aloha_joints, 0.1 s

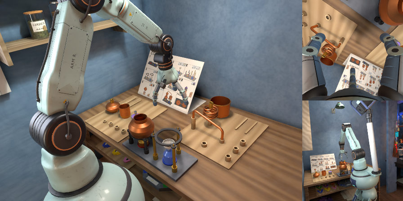R joints 89 24 108 6 41 -91, -15 -502 994, -7 -13 -99, 100 -3 -7, 142, tips 0 -79 147, 68 40 146, -68 40 147. Torso joints 274. Base. Camera -579 149 1472, 64 -59 -49, -71 -70 -8
[1.546, 0.415, 1.881, 0.099, 0.716, -1.582, 1.00, 0.000, -0.079, 0.147, 0.068, 0.040, 0.146, -0.068, 0.040, 0.147, 0.274, 0.000, 0.000, 0.000]

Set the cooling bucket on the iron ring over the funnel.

[1.563, 0.482, 1.794, 0.056, 0.677, -1.715, 0.99, 0.000, -0.079, 0.147, 0.068, 0.039, 0.147, -0.069, 0.040, 0.146, 0.274, 0.000, 0.000, 0.000]
